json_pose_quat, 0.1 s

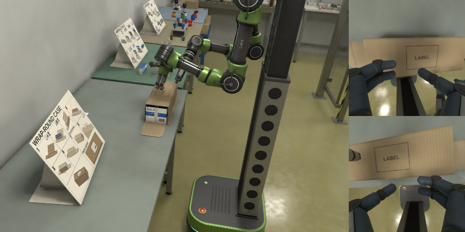R 387 -49 161, 33 13 -94, 1 -99 -14, 40, tips 0 -29 130, 12 28 131, -12 28 131. L 452 62 175, 14 -16 -98, -11 -98 14, 40, tips 0 29 129, 12 -28 131, -12 -28 131. Base. Camera 163 1673 908, 11 -87 -49, -98 -16 6
{"right": {"position": [0.387, -0.049, 0.161], "rotation": [0.069, -0.984, 0.006, -0.165], "gripper": 0.040, "thumb": [0.000, -0.029, 0.130], "index": [0.012, 0.028, 0.131], "middle": [-0.012, 0.028, 0.131]}, "left": {"position": [0.452, 0.062, 0.175], "rotation": [0.074, 0.993, -0.051, 0.074], "gripper": 0.040, "thumb": [0.000, 0.029, 0.129], "index": [0.012, -0.028, 0.131], "middle": [-0.012, -0.028, 0.131]}, "base": [0.000, 0.000, 0.000]}

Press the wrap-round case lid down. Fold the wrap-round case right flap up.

{"right": {"position": [0.413, -0.088, 0.142], "rotation": [0.083, -0.982, -0.015, -0.171], "gripper": 0.039, "thumb": [0.000, -0.028, 0.129], "index": [0.012, 0.028, 0.132]}, "left": {"position": [0.420, 0.091, 0.145], "rotation": [0.083, 0.984, -0.019, 0.157], "thumb": [0.000, 0.030, 0.129], "index": [0.012, -0.027, 0.131]}}
